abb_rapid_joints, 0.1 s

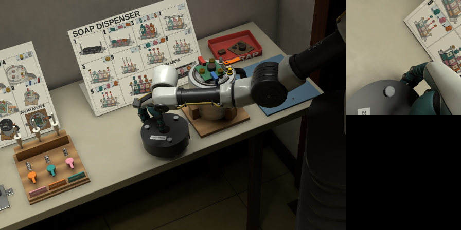R joints 42 -3 41 -19 -64 42, 611 -233 850, -18 12 -98, 80 -56 -22, 52, tips 15 14 124, 24 81 126, 6 81 125, -10 40 60, -21 40 55. Torso joints 452. Base. Camera 202 1001 2150, 19 -69 -70, -98 -20 -7
MoveAbsJ [41.7,-3.1,40.8,-18.8,-63.7,41.8], vmax, fine, tool0;
g_MoveTo 52.0;
Set_thumb [15.1,14.4,124.2];
Set_index [23.7,81.4,125.5];
Set_middle [5.5,81.3,125.2];
Set_ring [-9.5,40.3,59.9];
Set_little [-20.8,40.1,54.7];
Set_torso [451.7];
Set_base [0.0,0.0,0.0];

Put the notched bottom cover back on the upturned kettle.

MoveAbsJ [41.4,-3.1,42.7,-18.5,-65.4,41.1], vmax, fine, tool0;
g_MoveTo 37.1;
Set_thumb [16.9,43.2,117.5];
Set_index [22.2,64.9,123.0];
Set_middle [5.4,65.4,121.2];
Set_ring [-9.5,40.8,57.2];
Set_little [-20.4,40.4,53.0];
Set_base [-0.1,-0.1,0.0];
